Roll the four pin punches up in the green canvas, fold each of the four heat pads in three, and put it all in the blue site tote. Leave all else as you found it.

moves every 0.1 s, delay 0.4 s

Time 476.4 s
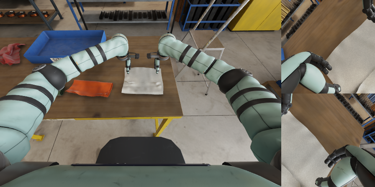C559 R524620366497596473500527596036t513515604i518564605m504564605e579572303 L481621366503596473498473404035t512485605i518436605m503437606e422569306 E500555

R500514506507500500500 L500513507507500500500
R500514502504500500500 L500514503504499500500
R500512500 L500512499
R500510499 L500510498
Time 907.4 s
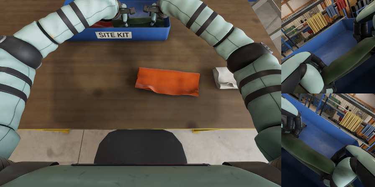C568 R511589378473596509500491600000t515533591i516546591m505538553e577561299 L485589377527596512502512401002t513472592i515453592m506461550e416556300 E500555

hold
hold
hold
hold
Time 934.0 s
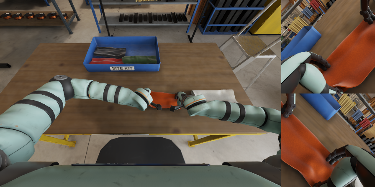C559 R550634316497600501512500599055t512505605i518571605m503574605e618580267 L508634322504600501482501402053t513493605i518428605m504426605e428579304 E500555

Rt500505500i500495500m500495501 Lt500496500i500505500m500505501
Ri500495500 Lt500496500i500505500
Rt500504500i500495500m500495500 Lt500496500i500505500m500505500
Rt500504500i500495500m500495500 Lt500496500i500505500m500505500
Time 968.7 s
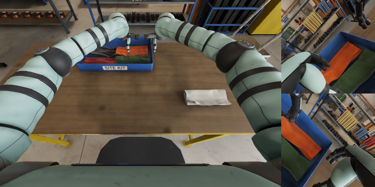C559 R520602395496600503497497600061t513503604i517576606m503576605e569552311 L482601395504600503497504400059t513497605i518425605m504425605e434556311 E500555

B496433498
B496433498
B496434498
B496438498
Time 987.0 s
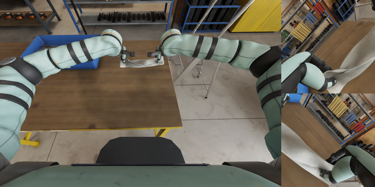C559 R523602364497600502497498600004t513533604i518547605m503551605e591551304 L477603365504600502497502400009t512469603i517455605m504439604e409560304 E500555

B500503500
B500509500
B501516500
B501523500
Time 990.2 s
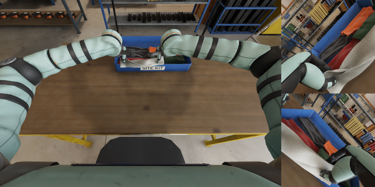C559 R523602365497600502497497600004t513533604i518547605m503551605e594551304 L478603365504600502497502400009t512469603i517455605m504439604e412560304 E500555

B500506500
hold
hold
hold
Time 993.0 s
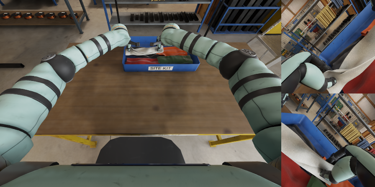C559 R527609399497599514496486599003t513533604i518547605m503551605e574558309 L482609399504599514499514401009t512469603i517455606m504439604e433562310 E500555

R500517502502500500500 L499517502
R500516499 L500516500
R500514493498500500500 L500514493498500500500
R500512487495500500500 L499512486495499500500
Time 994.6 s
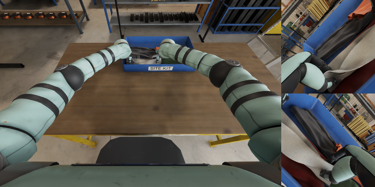C559 R527628393497600503497497600004t513533604i518547605m503551605e569566308 L482629393504600502499502400009t512469603i517455606m504439604e437571308 E500555

R499497497
hold
R500498498
hold
hold
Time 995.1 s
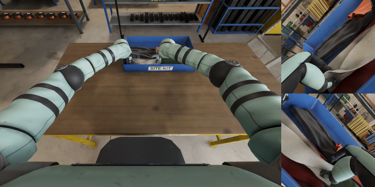C559 R527628393497600503497497600004t513533604i518547605m503551605e569566308 L482629393504600502499502400009t512469603i517455606m504439604e437571308 E500555

R500500498t501510496i499492497m500500499 L499499498t502490497i499509497m500499500
R500501498t500494501i500507501m500510501 L499500498t501505501i500493501m500493501
R500501498t500476502i500523501m500518502 L500501498t500523502i501477501m500487501
R500500498t500470501i500528500m500521501 Lt500529501i500472500m500486501
R500499499t500474500i500524499m500516500 L500499498t500526500i500477499
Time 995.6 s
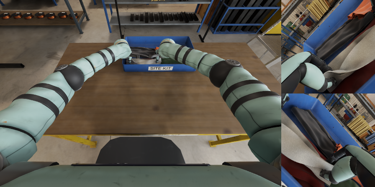C559 R527628393497600503497497600004t513533604i518547605m503551605e570566308 L482629393504600502499502400009t512469603i517455606m504439604e438571308 E500555

R500499499m500511499 Lt500514499i500485498
Ri500504499 Lt500505499
Lt500501500
Li500499500
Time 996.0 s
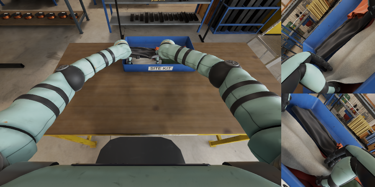C559 R527629393497600503497497600045t513511606i518569607m503569606e569567307 L482629393504600502499502400047t512490605i518434607m504426605e438571307 E500555

hold
hold
R500498498
hold
hold
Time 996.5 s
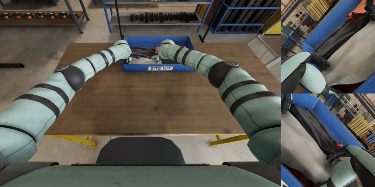C559 R527629393497600503497497600062t513501604i518576605m503576605e569567307 L482630393504600502499502400062t512498605i518423605m504424605e438571307 E500555

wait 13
L499498498
Le501497502
hold
hold
hold
R500494497 L499494497
R500489497 L500489496
R500485497 L500485497
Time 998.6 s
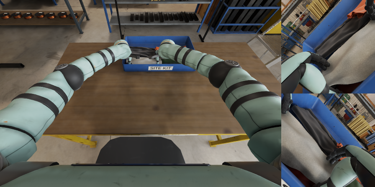C559 R527629393497600503497497600062t513501604i518576605m503577605e569567307 L482629392504600502499502400062t512498605i518423605m504424605e437570308 E500555

R500483497 L499483498
R500481498 L500481498
R500481498 L500481498
R500481498 L499481498
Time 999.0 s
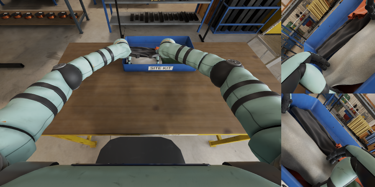C559 R527627392497600503497497600062t513501604i518576605m503577605e570566307 L482627392504600502499502400062t512498605i518423605m504424605e436569308 E500555

R500481499 L500481498
R500482498 L500482498
R500483497 L500483497
R500484494e503490501 L500484494
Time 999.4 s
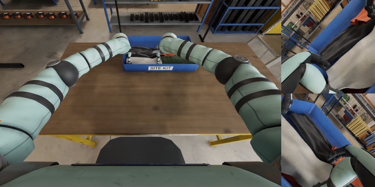C559 R527620392497600503497497600062t513501604i518576605m503577605e573562308 L481620392504600502499502400062t512498605i518423605m504424605e433567309 E500555

R500484491 L499484491
R500484489 L500484489
R499485487 L500485487
R500487487 L500487487
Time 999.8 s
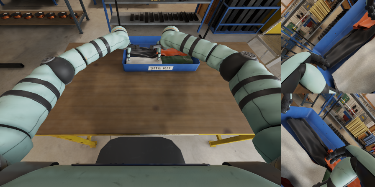C559 R527612392497600503497497600062t513501604i518576605m503577605e575559308 L482613391504600502499502400062t512498605i518423605m504424605e431564309 E500555

R500489488 L500490488
R500491491 L499492491
R500494494 L499494493
R500496496 L500496496
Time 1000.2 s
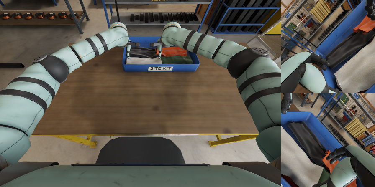C559 R527606388497600503497497600062t513501604i518576605m503577605e580555308 L482607388504600503499503400062t512498605i518423605m504424605e427562309 E500555

hold
hold
hold
R502498491t500495500i500506500m500506500 L497497491t500506500i500494500m500494500
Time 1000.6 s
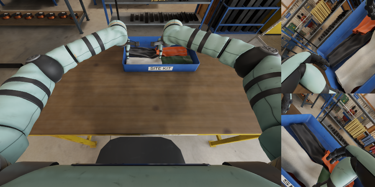C559 R527603384497600503497497600062t513501604i518576605m503577605e583553307 L481604384504600503499503400062t512498605i518423605m504424605e423561309 E500555

R504497484t500490499i500509500m500511500 L494496483t500511499i500491500m500488500e486498497
R506495477t500489499i500509500m500512500 L491495477t500512499i500491500m500488500
R507495471i500506500 L489494472i500494500
R508495469i500504499 L488494470i500496499
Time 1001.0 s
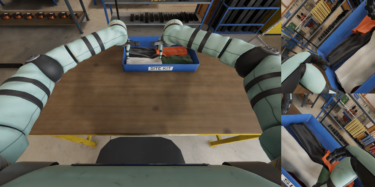C559 R527603383497600503497497600063t513501605i518576605m503577605e583553307 L481603383504600502499502400062t512498605i518423605m504423605e423561309 E500555

R508494470 L488495470
R508495470 L489495470
R509495470 L488495470
R509495470e518492489 L488495470
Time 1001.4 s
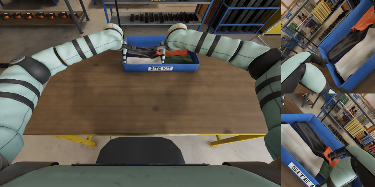C559 R530602373497600503497496600081t513490603i518587605m503589605e591552304 L477602373504600503499503400080t512510603i518413605m504411605e414561306 E500555

R508495470 L488495470
R508495470 L488494470
R508494471 L488494471
R507495474 L490496474
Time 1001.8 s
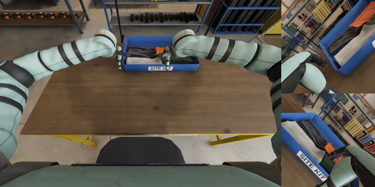C559 R534600360497600504497496600081t513490603i518588604m503589605e600550299 L472600360505600503499503400080t512511603i518411604m504411605e404560302 E500555

R506496478 L492496478
R505497483 L493496484
R503497488 L495497488
R502498493
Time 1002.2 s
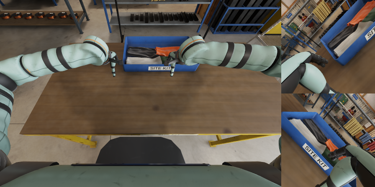C559 R537598347497600504496496600081t513490603i518589604m503589605e607547294 L467598348505600503499503400080t512511603i518411604m504411605e395558297 E500555

hold
L500499499
hold
hold
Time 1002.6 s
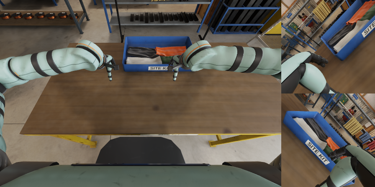C559 R539597341497600503496497600081t513490603i518589604m503589605e611546290 L464597342504600503499503400080t512511603i518411604m504411605e391557293 E500555

hold
hold
hold
hold
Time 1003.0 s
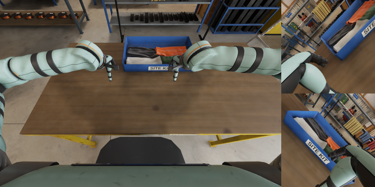C559 R539597341497600503497497600081t513490603i518589604m503589605e611545290 L464597341504600502499502400080t512511603i518411604m504411605e390556293 E500555

hold
hold
hold
hold
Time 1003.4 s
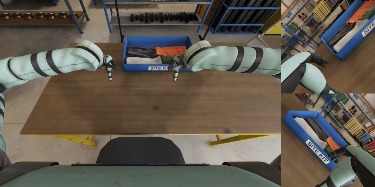C559 R539597341497600503497497600081t513490603i518589604m503589605e611545290 L464597341504600502499502400080t512511603i518411604m504411605e390556293 E500555

hold
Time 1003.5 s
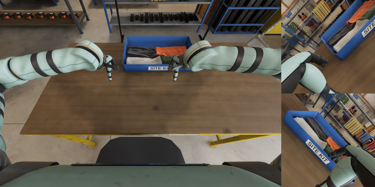C559 R539597341497600503497497600081t513490603i518589604m503589605e611545290 L464597341504600502499502400080t512511603i518411604m504411605e390556293 E500555

hold
hold
hold
hold
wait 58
done
